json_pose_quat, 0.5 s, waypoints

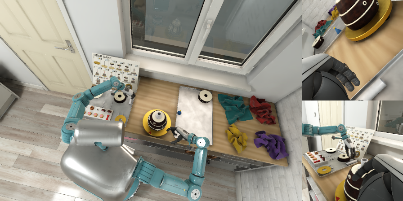R 364 -292 224, -38 54 -75, 72 69 13, 48, tips 15 4 125, 15 90 125, 6 44 74. L 586 157 70, 8 3 -100, -26 97 0, 28, tips 15 -25 124, 24 -68 125, 7 -68 125. Base. Camera -2 -239 1263, 47 15 -87, 42 -90 7
{"right": {"position": [0.364, -0.292, 0.224], "rotation": [0.294, -0.346, -0.870, -0.192], "gripper": 0.048, "thumb": [0.015, 0.004, 0.125], "index": [0.015, 0.090, 0.125], "middle": [0.006, 0.044, 0.074]}, "left": {"position": [0.586, 0.157, 0.070], "rotation": [0.044, -0.129, 0.991, 0.007], "gripper": 0.028, "thumb": [0.015, -0.025, 0.124], "index": [0.024, -0.068, 0.125], "middle": [0.007, -0.068, 0.125]}, "base": [0.000, 0.000, 0.000]}

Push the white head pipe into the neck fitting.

{"right": {"index": [0.015, 0.089, 0.125]}, "left": {"position": [0.593, 0.158, 0.022], "rotation": [0.043, -0.125, 0.991, 0.007], "middle": [0.007, -0.067, 0.125]}}
